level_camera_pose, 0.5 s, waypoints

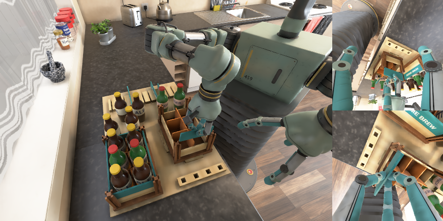R 99 431 323, -8 100 -3, -31 0 95, 0, tips 0 -12 146, 5 4 145, -5 4 145. L 257 365 213, -24 94 23, -27 17 -95, 142, tips 0 82 147, 71 -41 147, -71 -40 147. Base. Camera 607, -1 72 69, 100 2 0
R525608331492600497469500595000t500500500i500500500m500500500 L564591303476594523473517405142t500500500i500500500m500500500 B500500500

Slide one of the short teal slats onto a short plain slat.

R524614330497600498469501595034t500527482i469482471m531481470 Li501500500
